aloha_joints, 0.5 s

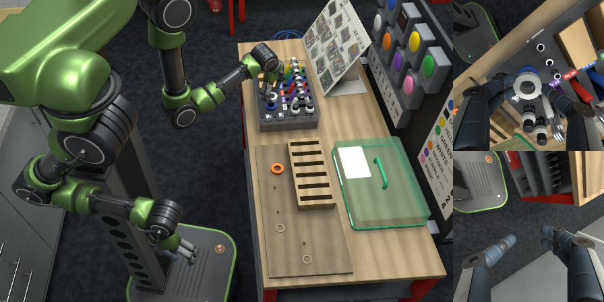R joints 3 -50 138 0 -108 0, 170 -225 957, 35 -2 -94, 94 -4 35, 40, tips 0 -29 145, 12 28 146, -12 28 146. L joints 44 -10 116 -13 -70 -159, 330 497 965, -1 -3 -100, 43 90 -3, 39, tips 0 28 145, 12 -28 147, -12 -28 147. Torso joints 768. Base. Camera 468 -673 2077, -18 60 -78, 98 21 -6
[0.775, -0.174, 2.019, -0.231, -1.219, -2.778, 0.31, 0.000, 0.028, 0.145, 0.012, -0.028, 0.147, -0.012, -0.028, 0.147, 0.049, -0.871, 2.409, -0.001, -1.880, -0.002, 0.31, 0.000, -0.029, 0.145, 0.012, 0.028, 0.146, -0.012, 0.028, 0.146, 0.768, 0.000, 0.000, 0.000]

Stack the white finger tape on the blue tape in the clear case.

[0.776, -0.178, 1.984, -0.234, -1.181, -2.769, 0.19, 0.000, 0.018, 0.142, 0.012, -0.018, 0.145, -0.012, -0.018, 0.144, 0.049, -0.871, 2.409, -0.001, -1.880, -0.002, 0.32, 0.000, -0.029, 0.145, 0.012, 0.028, 0.146, -0.012, 0.028, 0.146, 0.768, 0.000, 0.000, 0.000]
